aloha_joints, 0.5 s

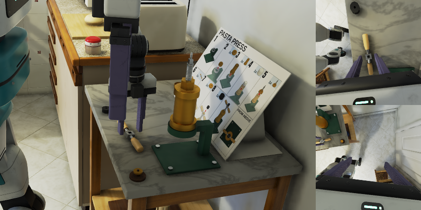R joints -15 130 25 106 -51 85 -152, 393 -344 372, 0 0 -100, 0 -100 0, 128. L joints 82 30 -110 102 -103 69 9, 410 114 33, 0 0 -100, 92 39 0, 48. Torso joints 386. Base. Camera 416 -943 658, 6 89 -45, 100 -3 8
[1.431, 0.521, -1.916, 1.785, -1.791, 1.197, 0.159, 0.38, -0.263, 2.277, 0.438, 1.842, -0.893, 1.477, -2.651, 1.00, 0.386, 0.000, 0.000, 0.000]

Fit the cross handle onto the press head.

[1.399, 0.510, -1.929, 1.755, -1.817, 1.172, 0.155, 0.31, -0.263, 2.277, 0.438, 1.842, -0.893, 1.477, -2.651, 1.00, 0.386, 0.000, 0.000, 0.000]
